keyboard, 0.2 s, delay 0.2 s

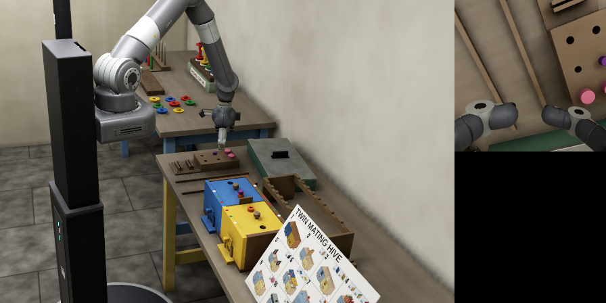R 39 923 1950, 1 100 6, 6 -6 100, 24, tips 0 -25 158, 30 122 159, 0 22 160, -30 125 157. Base. Camera 1083, 3 44 90, 100 -6 0

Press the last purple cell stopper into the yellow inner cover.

> a9 f9 w46 q7
